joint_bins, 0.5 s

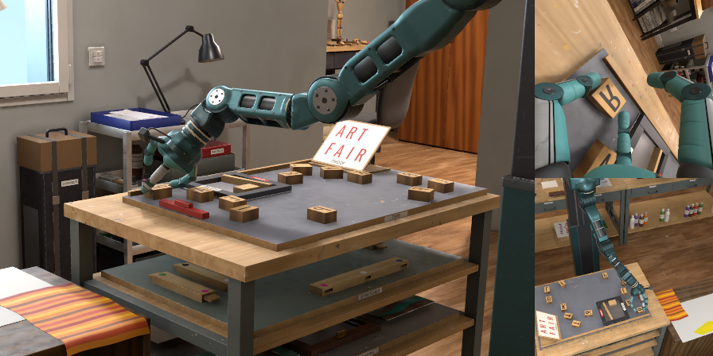R joints -10 42 47 31 -59 50, 748 140 919, 77 -5 -64, 26 -89 38, 69, tips 0 -43 152, 37 21 152, -37 21 153. Torso joints 725. Base. Camera -729 1382 1347, 66 -72 -22, -73 -68 3

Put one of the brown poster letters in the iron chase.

128 129 124 129 131 126 100 128 134 128 128 128 128 134 124 128 128 128 128 128
